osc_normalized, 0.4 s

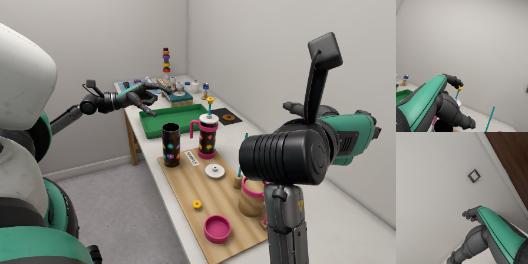R 537 -216 432, 71 67 -20, 68 -74 -5, 96, tips 15 -12 123, 21 106 124, 4 106 125, -13 107 122, -28 104 102. L 451 236 295, 57 -77 -28, -79 -40 -47, 84, tips 15 1 125, 23 -97 126, 6 -99 125, -10 -40 66, -21 -39 59. Camera 156 -356 593, 52 67 -53, 81 -59 4

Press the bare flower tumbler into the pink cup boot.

[0.003, -0.001, 0.003, -0.298, 0.113, 0.324, -1.00, 0.000, 0.000, 0.000, 0.000, 0.000, 0.000, 0.000, 0.000, 0.000, 0.000, 0.000, 0.000, 0.000, 0.000, 0.000, -0.058, 0.053, -0.065, 0.428, 0.097, -0.105, -0.84, 0.000, 0.033, -0.006, 0.001, -0.012, 0.000, 0.006, -0.004, 0.000, 0.000, 0.000, 0.000, -0.003, 0.000, 0.006]
